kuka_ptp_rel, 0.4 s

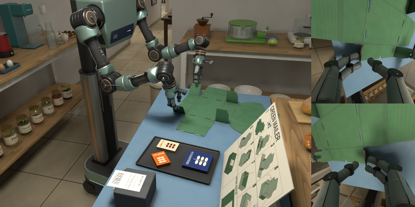R joints 20 3 95 33 -109 107, 520 -146 81, 6 47 -88, -8 -88 -47, 17, tips 0 -19 146, 12 18 147, -12 12 144. L joints 19 3 96 32 -108 107, 519 147 81, 7 -46 -88, 8 -88 47, 16, tips 0 19 146, 12 -19 147, -12 -11 144. Torso joints 764. Base. Camera 979 -1244 734, -41 77 -48, 89 46 -3

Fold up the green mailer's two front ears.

R: PTP_REL {A1 0.04, A2 -2.75, A3 0.52, A4 0.78, A5 0.46, A6 1.00}
R: GRIP(21.6)
R: SET_middle({middle_x 0.0, middle_y 5.3, middle_z 1.4})
L: PTP_REL {A1 0.09, A2 -2.69, A3 0.48, A4 0.87, A5 0.23, A6 1.35}
L: GRIP(21.8)
L: SET_middle({middle_x 0.0, middle_y -7.3, middle_z 2.1})
